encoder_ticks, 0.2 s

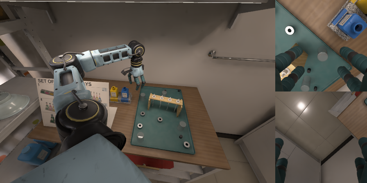R joints 124 31 -110 72 -63 98 128, 536 -188 354, 0 0 -100, 0 100 0, 112, tips 19 -66 131, 19 66 131, -19 66 131, -19 -66 131. L joints 74 93 -71 101 -89 93 97, 390 495 188, -1 0 -100, 3 100 0, 56, tips 18 36 131, 19 -36 131, -19 -36 131, -19 36 131. Torso joints 722. Base. Head 55 43. Camera 101 69 608, 42 60 -68, 82 -58 0
3455,2399,802,2866,1334,3163,3504,112,19,-66,131,19,66,131,-19,66,131,-19,-66,131,2893,3106,1235,3202,1038,3105,3151,56,18,36,131,19,-36,131,-19,-36,131,-19,36,131,722,0,0,2048,2672,2538

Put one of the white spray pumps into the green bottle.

3455,2400,802,2866,1335,3163,3504,112,19,-66,131,19,66,131,-19,66,131,-19,-66,131,2895,2978,1250,3172,1009,3124,3344,56,18,36,131,19,-36,131,-19,-36,131,-19,37,131,722,0,0,2048,2672,2538
